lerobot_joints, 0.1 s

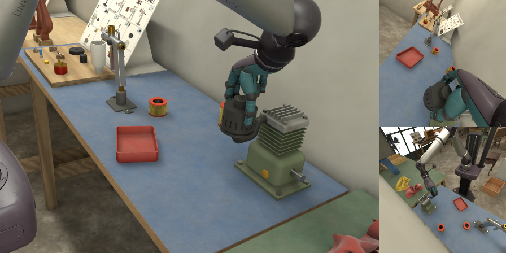R joints 34 34 15 83 32 65 -100, 558 -94 171, -1 0 -100, 43 90 0, 76, tips 15 1 124, 23 92 125, 6 92 125, -10 40 66, -21 39 59. Torso joints 647. Camera 11 -554 507, 59 65 -48, 77 -63 8
{"j1.pos": 34.2, "j2.pos": 33.9, "j3.pos": 15.4, "j4.pos": 83.5, "j5.pos": 31.7, "j6.pos": 64.6, "j7.pos": -100.0, "grip.pos": 79, "thumb_x.pos": 14.8, "thumb_y.pos": 1.3, "thumb_z.pos": 124.3, "index_x.pos": 23.2, "index_y.pos": 91.7, "index_z.pos": 125.4, "middle_x.pos": 6.0, "middle_y.pos": 92.2, "middle_z.pos": 125.4, "ring_x.pos": -10.0, "ring_y.pos": 40.4, "ring_z.pos": 65.6, "little_x.pos": -21.3, "little_y.pos": 38.6, "little_z.pos": 59.4, "t1.pos": 646.8}

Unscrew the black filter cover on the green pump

{"j1.pos": 29.8, "j2.pos": 23.4, "j3.pos": 10.0, "j4.pos": 98.7, "j5.pos": 38.5, "j6.pos": 39.6, "j7.pos": -76.5, "grip.pos": 79, "thumb_x.pos": 15.0, "thumb_y.pos": 1.5, "thumb_z.pos": 124.4, "index_x.pos": 23.2, "index_y.pos": 91.5, "index_z.pos": 125.5, "middle_x.pos": 6.0, "middle_y.pos": 92.4, "middle_z.pos": 125.4, "ring_x.pos": -10.1, "ring_y.pos": 40.4, "ring_z.pos": 65.5, "little_x.pos": -21.0, "little_y.pos": 38.6, "little_z.pos": 59.4, "t1.pos": 646.8}
